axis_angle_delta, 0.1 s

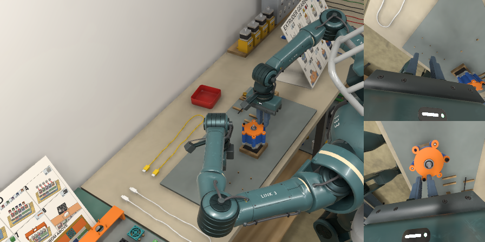R 406 -16 128, 1 -2 -100, 100 6 1, 14. L 376 265 144, 0 0 -100, 57 -82 0, 29. Base. Camera -209 940 1193, 54 -50 -68, -74 -66 -10

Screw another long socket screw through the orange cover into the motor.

right position: 0.0 0.0 0.1; rotation: -0.09 0.03 1.00 0.8; gripper: 2.2
left position: 0.0 0.0 0.0
